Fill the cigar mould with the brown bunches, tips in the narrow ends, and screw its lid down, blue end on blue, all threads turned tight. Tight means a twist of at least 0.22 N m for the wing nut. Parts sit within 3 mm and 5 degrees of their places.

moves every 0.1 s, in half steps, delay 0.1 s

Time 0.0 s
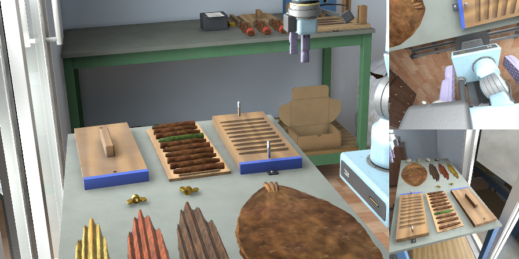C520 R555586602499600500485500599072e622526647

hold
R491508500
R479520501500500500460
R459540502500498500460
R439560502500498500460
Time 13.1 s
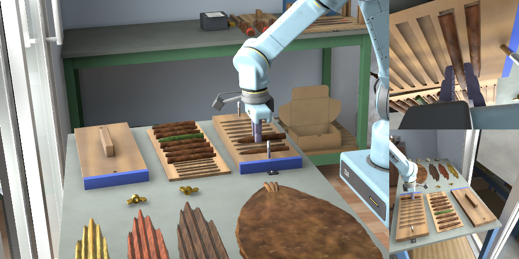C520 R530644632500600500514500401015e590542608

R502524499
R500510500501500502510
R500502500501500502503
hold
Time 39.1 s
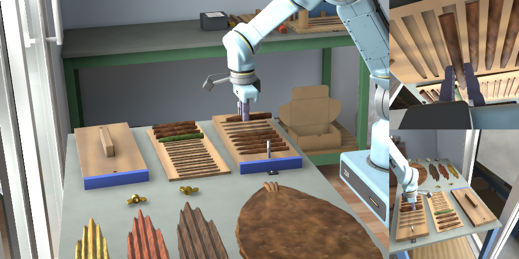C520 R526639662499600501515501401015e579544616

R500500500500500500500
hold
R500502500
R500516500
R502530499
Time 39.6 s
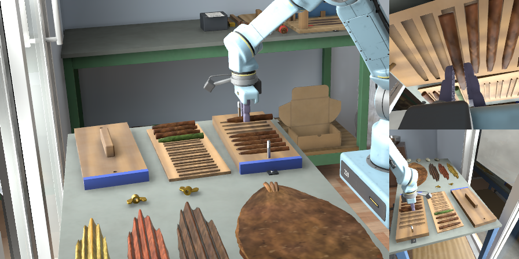C520 R526640662499600501515501401015e578545616

R501536497
R501534497
R500522500
R500510500500500500510
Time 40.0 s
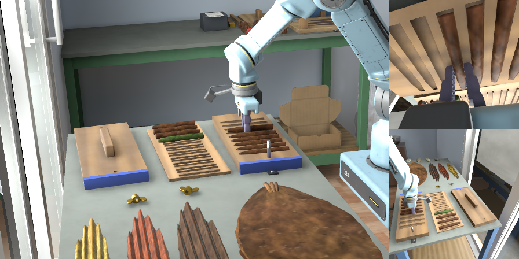C520 R526647662499600501515501401015e574548616

R500502500498500501503
hold
R500502500500500500500
hold
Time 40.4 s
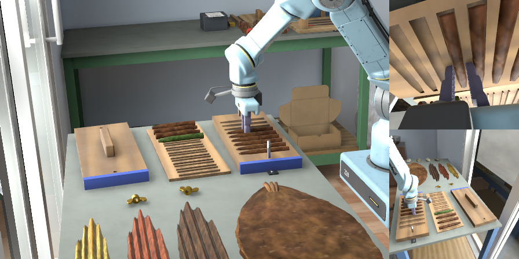C520 R526647662499600501515501401018e574547616

hold
hold
hold
R499484498
R491470500500500500505
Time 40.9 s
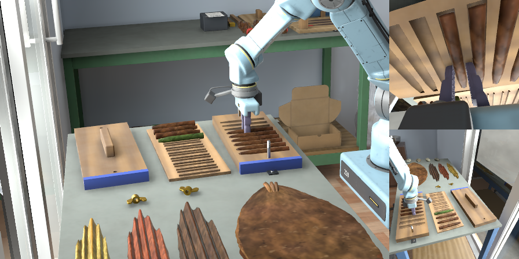C520 R526647662499600501515501401018e575547616

R457470507500498500500
R420480514
R402492518500498500500
R399500520500496500500
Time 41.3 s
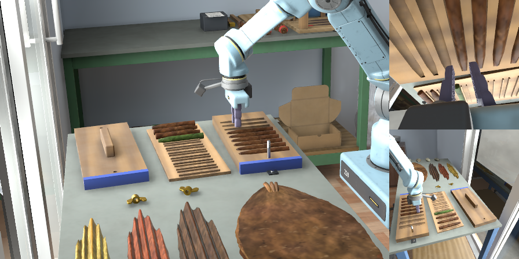C520 R515641664499600501516501401023e567551618

R394504519500496500500
R394504519500496500500
R396504519
R402504518499496503500
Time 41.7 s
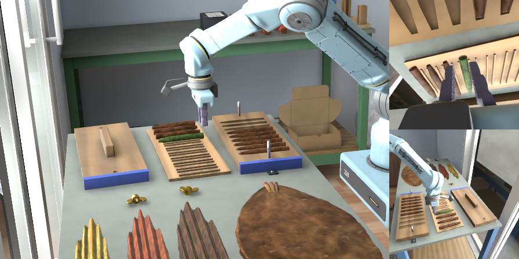C520 R492641668500600501518501402023e552564623

R423502515
R452502510
R477502502500498500500
R492500502
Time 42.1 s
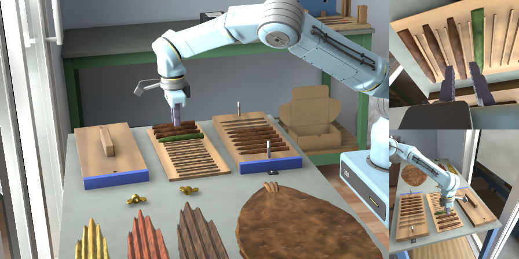C520 R478642671499600501520501402023e545571629

hold
R500500500
R499502498
R500514500
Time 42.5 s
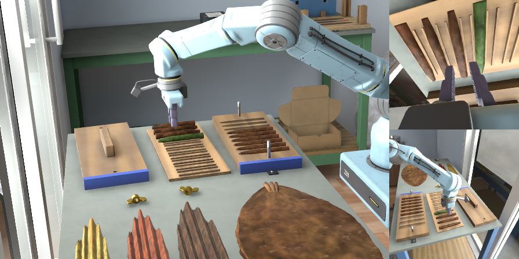C520 R477642671499600501521501402023e545571629

R502528499
R502536499
R501532497501502502500
R499522498
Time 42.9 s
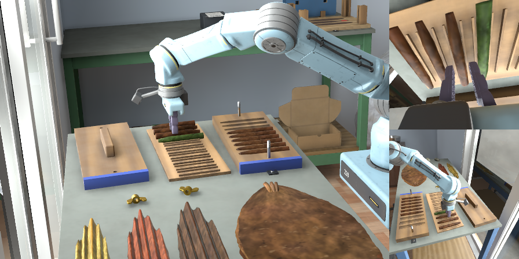C520 R478649671499600501520501402023e543574628

R500510496
R501504497
hold
hold
R500500500500500500490
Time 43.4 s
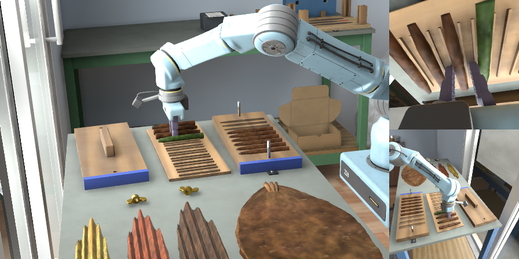C520 R478650670499600501520501402023e543574627

hold
hold
hold
R500500500500500500495
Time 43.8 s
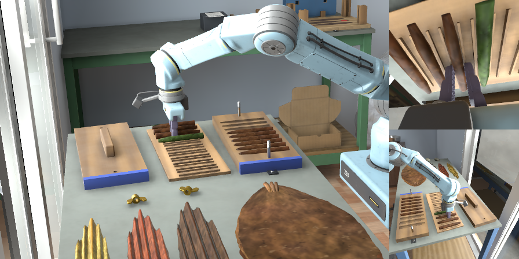C520 R478650670499600501520501402015e543574627

hold
hold
R500484500500498500507
R504468500500492500500
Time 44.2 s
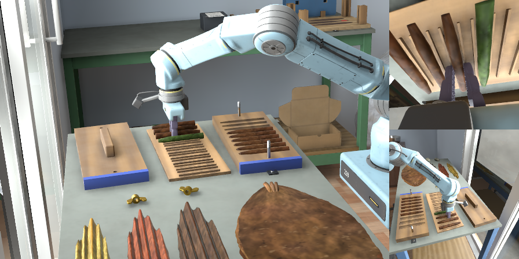C520 R478649670499600501520501402015e544573627

R520452495500462500500
R535446490502428499500
R548444488502408499500
R554450488499402498500
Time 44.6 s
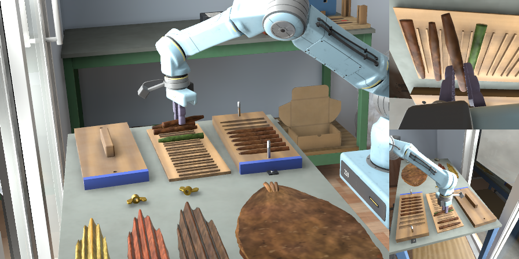C520 R484638668498600502562502422015e553561630

R556460487499400498500
R557470489502400499500
R557484489502400499500
R559492490499398498500
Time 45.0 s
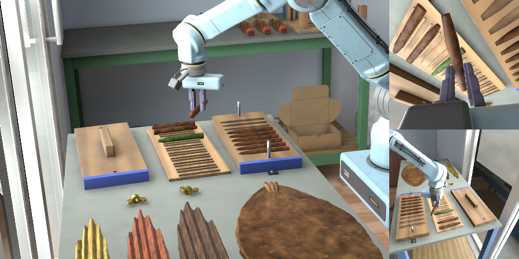C520 R497632666498600502599502485015e566547635

R561498493499400498500
R560498496502402499500
R561498498502400499500
R559500498501400497500
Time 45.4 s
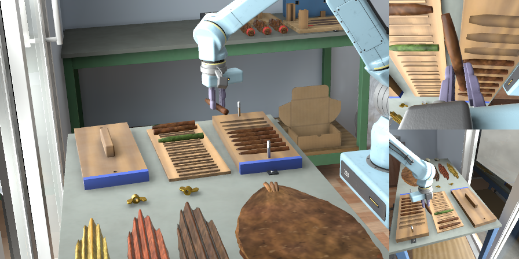C520 R510631665499600501582500558015e577539642

R558500501499400498500
R559502503500402500500
R563516507500404500500
R565530507502410499500
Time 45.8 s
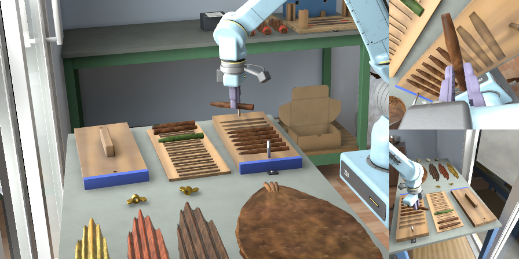C520 R523633665499600501521499598015e587534648

R551532505502432499500
R534526502500458500500
R516516501499480498500
R505504502
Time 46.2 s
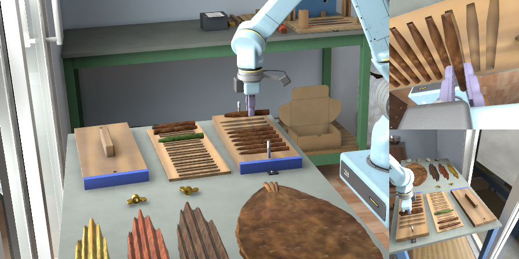C520 R531639666499600501485499599015e590532651

R498500501500500500500
hold
R500502500
R500516500
R499532503
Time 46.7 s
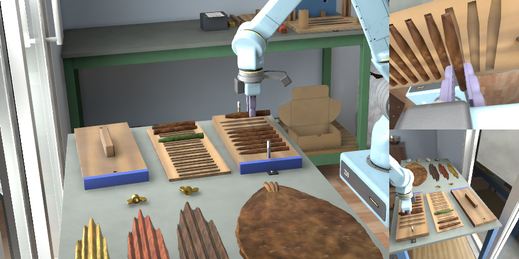C520 R531639666499600501485499599015e589533651

R499538503
R499536503498502501500
R498524501
R498510501500500500510
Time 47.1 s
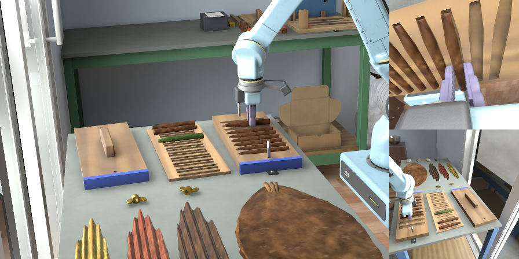C520 R531647667499600501486499599015e584535652

R500502500500500500503
hold
hold
hold
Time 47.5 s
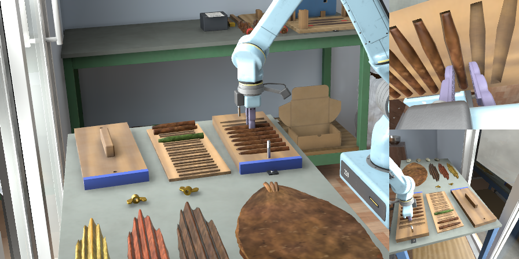C520 R531647667499600500486499599018e583535652

hold
hold
R498484501
R490468502500500500505
R459468506500498500500
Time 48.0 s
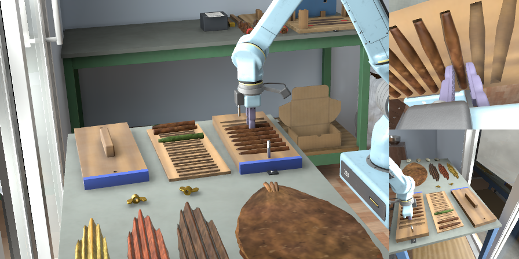C520 R530645667499600500486499599018e585534652

R424482512500496500500
R402494518500496500500
R399500520500496500500
R395504517
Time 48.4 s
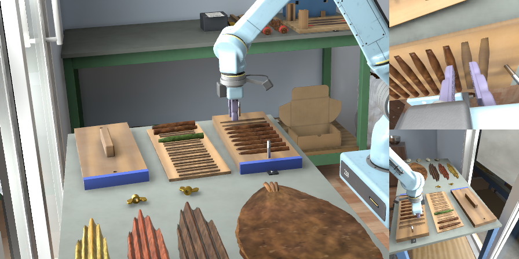C520 R514641670499600501483499599023e574541653

R395504517500496500500
R396504519e427554506
R404504517500496500500e434556505
R426502511
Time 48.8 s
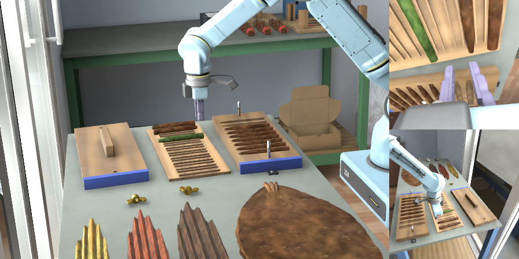C520 R491642674500600501481499598023e558552655

R452502510
R476500505
hold
hold
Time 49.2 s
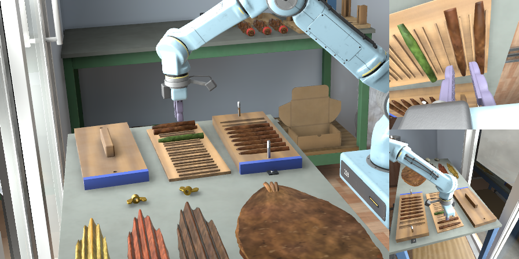C520 R482642675500600501480499598023e554557656

hold
R500516500
R500530500
R500538500
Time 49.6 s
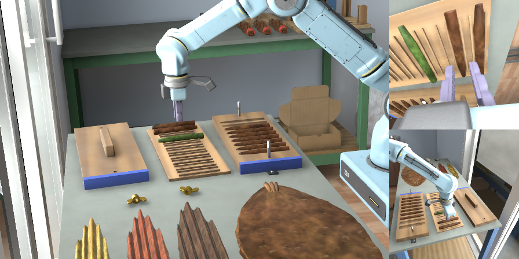C520 R482644675500600501480499598023e553558656

R500532500
R501522502
R500510504
hold
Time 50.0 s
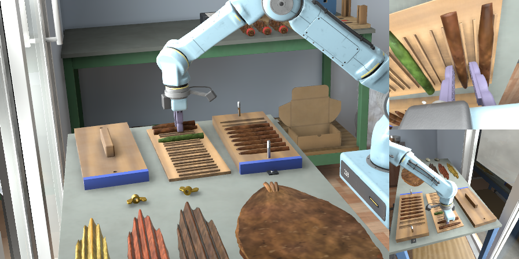C520 R482650676500600501480499598023e551560656

R500502500
R500500500501500502490
R500500500
hold
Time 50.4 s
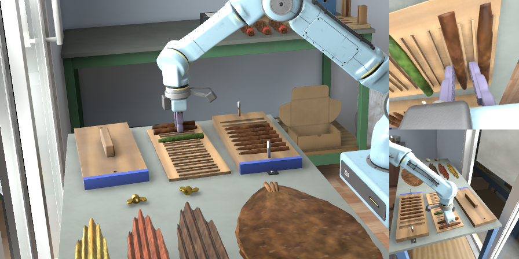C520 R482650676499600501480498598017e551560656

R500500500500500500494
hold
hold
R500500500499500498507
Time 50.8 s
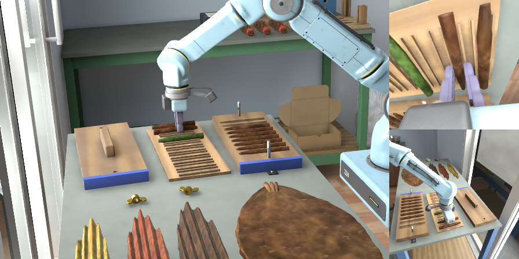C520 R482650676499600501480498598015e551560656

hold
hold
hold
hold
R502484499
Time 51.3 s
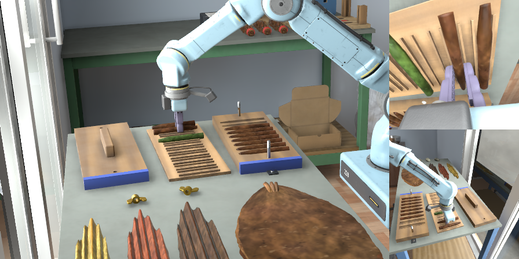C520 R482650676499600501480499598015e551560656

R504466498500508500500
R517452494501542502500
R533448491500576500500
R544446490500594500500
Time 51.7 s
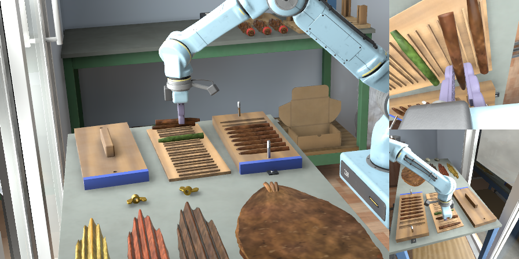C520 R486641675499600501510499600015e556554652

R545450492499600498500
R541462494499604498500
R538474495499602498500
R539486497500602500500
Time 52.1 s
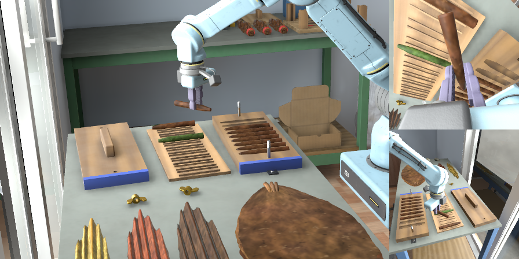C520 R495633674499600501576500565015e564548644

R539492499500604500500
R538500502499604498500e514494460
R538502506499602498500e510498460
R541500507500604500500
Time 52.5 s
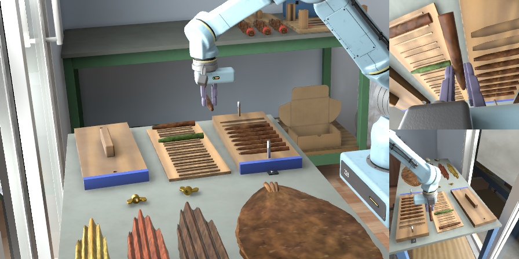C520 R503632674499600501600501493015e567546636

R542500509500604500500
R544500508500602500500
R546504509499602498500
R555516509499600498500
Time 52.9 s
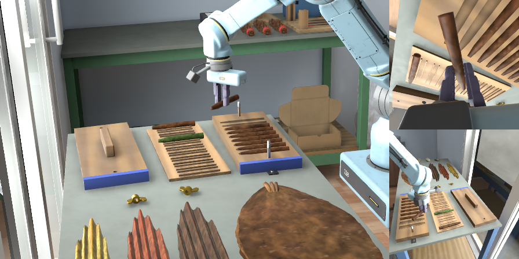C520 R513632676499600501566501425015e570545628

R558530510500594500500
R548532508500570500500
R533528504500544500500
R517516503502522499500
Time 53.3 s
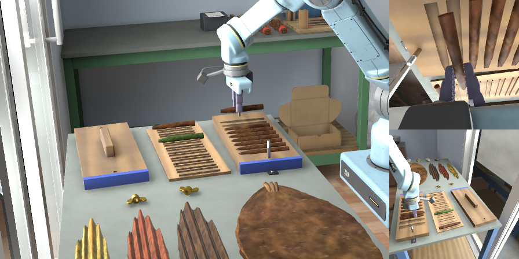C520 R523638677499600501518501402015e570548622

R506506499
hold
hold
R500514500
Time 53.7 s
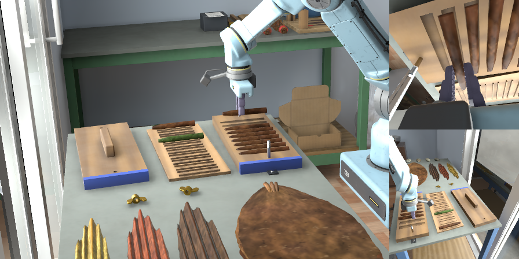C520 R524639677499600501515502401015e570548621

R502530499
R502536499
R501532497498500501500
R500522500
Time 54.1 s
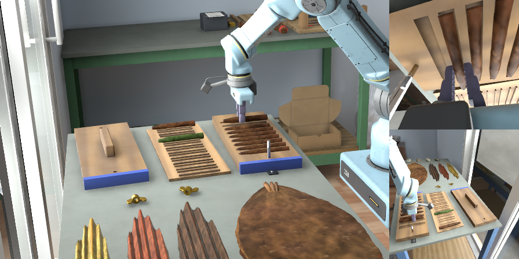C520 R524646677499600501515501401015e566551621

R500512500500500500510
R500504500500500500503
R499502498
hold
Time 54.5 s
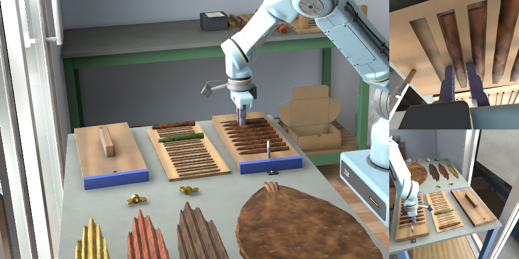C520 R524647677499600501515501401018e565551622

hold
hold
hold
R499500498
R497484499
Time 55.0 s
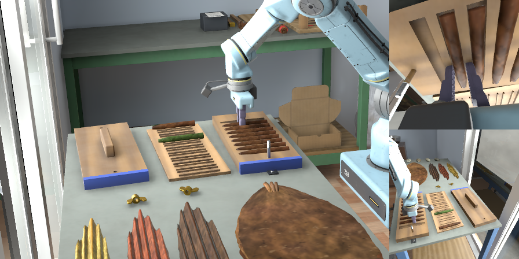C520 R524647677499600501515501401018e565551622

R489468501500500500505
R456470510
R418482519500498500500
R400494523500496500500
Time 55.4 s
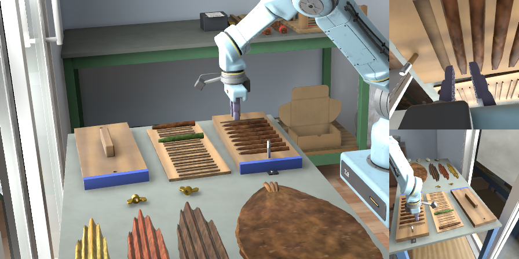C520 R515641679499600501515501401023e562553623

R395500526500496500500
R395504526500496500500
R393504527
R394502524498496501500
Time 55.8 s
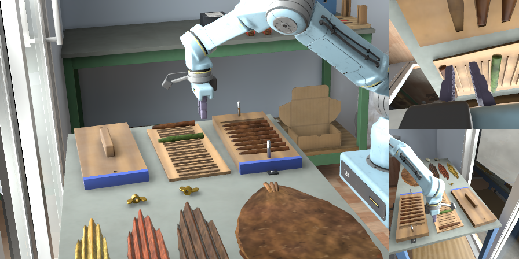C520 R492641684500600501518501402023e549565631

R398504524
R423504519501498502500
R448502512501498502500
R473500504
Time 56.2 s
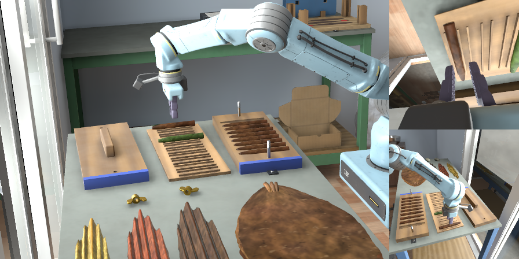C520 R475642688500600501520501402023e540576640

hold
hold
R501500502
hold
hold
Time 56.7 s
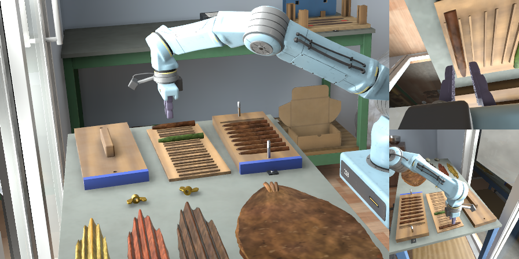C520 R474642688500600501520501402023e539577641

R500514500
R500530500
R499536498500498500500
R499532498
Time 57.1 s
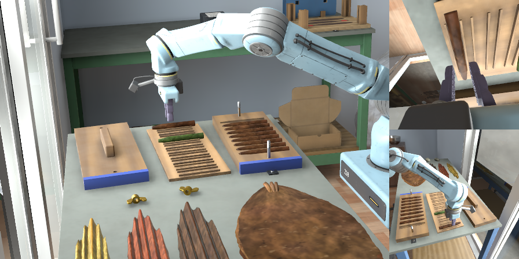C520 R474646688500600501520501402023e538579640

R501522497
R500512496
hold
hold
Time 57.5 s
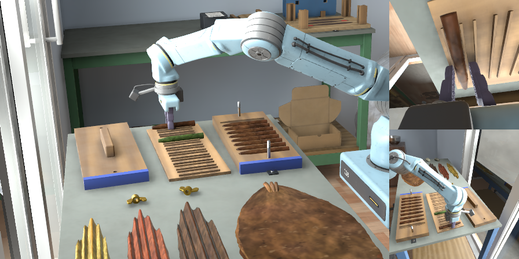C520 R474650688499600501521501402023e538580639

R500500500500500500490
hold
hold
hold
